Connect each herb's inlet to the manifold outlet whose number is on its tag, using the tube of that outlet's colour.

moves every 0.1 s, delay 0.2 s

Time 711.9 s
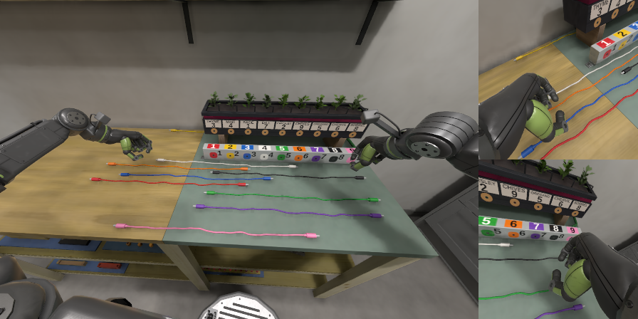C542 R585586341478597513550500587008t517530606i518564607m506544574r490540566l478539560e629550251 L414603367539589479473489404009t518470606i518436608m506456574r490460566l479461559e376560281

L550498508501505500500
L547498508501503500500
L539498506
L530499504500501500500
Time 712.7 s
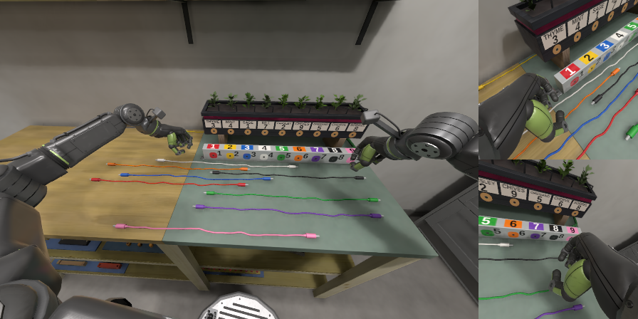C542 R585586341478597513550500587008t517530606i518564607m506544574r490540566l478539560e629550250 L447603373537589475464489407009t518470606i518436608m506456574r490460566l479461559e385564295

hold
B500497501
B500491504
B500482507
B500473511
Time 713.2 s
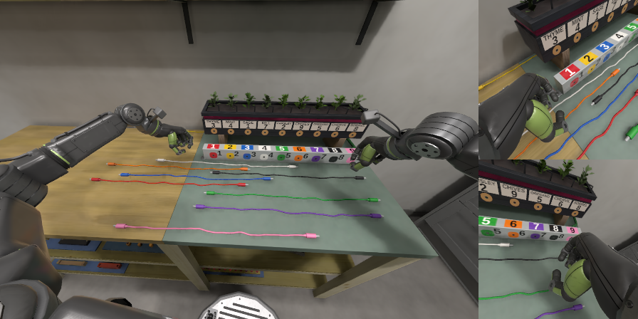C542 R586586341478597513550500587008t517530606i518564607m506544574r490540566l478539560e630550250 L447603373538589475464490407009t518470606i518436608m506456574r490460566l479461559e387564294

B500465514
B500458517
B500452519
B500447521
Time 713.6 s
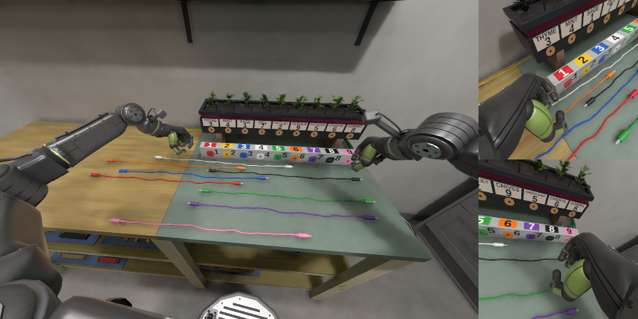C542 R586586341478597513550500587008t517530606i518564607m506544574r490540566l478539560e632550250 L448603373538589475464490407009t518470606i518436608m506456574r490460566l479461559e389564293

B500442524
B501438525
B501436526
B501434527
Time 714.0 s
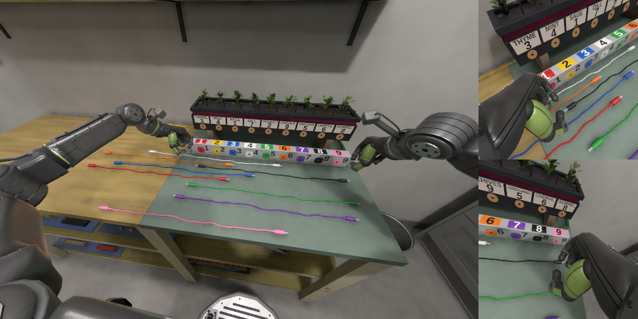C542 R586586341478597513550500587008t517530606i518564607m506544574r490540566l478539560e633550251 L447603373537589475464489407009t518470606i518436608m506456574r490460566l479461559e389564293

B501434527
B500435526
B500436526
B501441524
